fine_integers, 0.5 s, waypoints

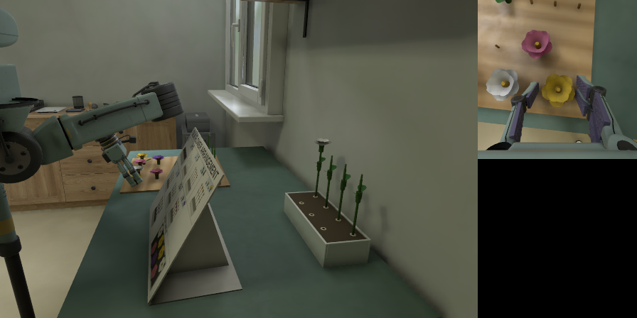R 415 427 37, 47 5 -88, 10 -99 0, 66. Base. Camera 565 -708 465, 20 93 -31, 98 -21 2
41480,42723,3741,-30221,-1546,-7541,6566,0,0,0

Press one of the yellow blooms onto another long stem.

41492,42705,3765,-30223,-1549,-7538,1993,-1,21,3
